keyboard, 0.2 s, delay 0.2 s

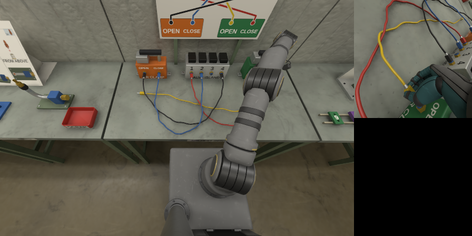R 420 562 529, 47 87 12, -87 48 -5, 9, tips 14 30 103, 17 52 104, 3 51 104. Base. Head 0 62. Camera 617, 0 88 47, 100 0 0

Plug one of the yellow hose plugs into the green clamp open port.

> r1 w3 x9
